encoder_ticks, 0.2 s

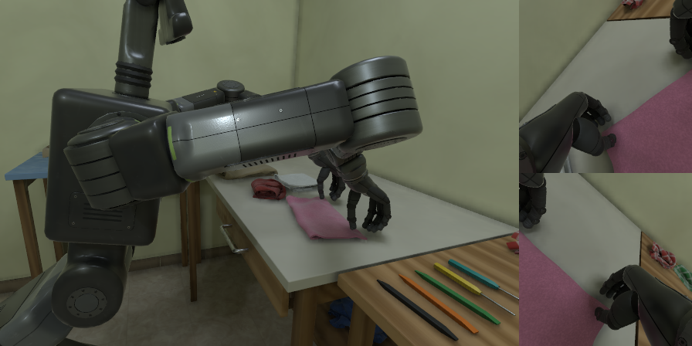R joints 117 21 -115 94 72 -62 81, 580 -48 828, -9 -1 -100, 100 1 -9, 24, tips 15 27 124, 21 66 126, 4 67 125, -12 67 121, -28 69 109. L joints 119 37 -119 95 77 -50 55, 602 160 830, -8 2 -100, -98 18 9, 24, tips 15 -28 125, 21 -66 125, 4 -67 125, -12 -67 122, -28 -69 109. Torso joints 173. Base. Camera 136 -632 1139, 27 93 -26, 96 -27 4
3384,2283,739,3122,2863,1345,2965,24,15,27,124,21,66,126,4,67,125,-12,67,121,-28,69,109,3407,2466,691,3127,2925,1479,2673,24,15,-28,125,21,-66,125,4,-67,125,-12,-67,122,-28,-69,109,173,0,0,2048

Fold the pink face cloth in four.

3378,2282,737,3121,2857,1348,2969,25,15,27,124,21,66,126,4,66,125,-12,67,121,-28,69,109,3397,2466,692,3126,2916,1482,2677,24,15,-27,125,21,-66,125,4,-67,126,-12,-67,122,-28,-69,109,174,0,0,2048
